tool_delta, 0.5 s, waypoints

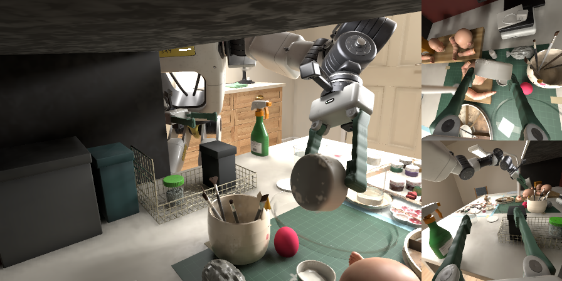R -36 195 974, 77 0 -64, -64 0 -77, 106. L 174 190 403, -34 74 -59, -45 42 79, 82. Camera 377, -1 27 96, 100 5 0

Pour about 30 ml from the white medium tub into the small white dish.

R500500500 L532476453503501500487
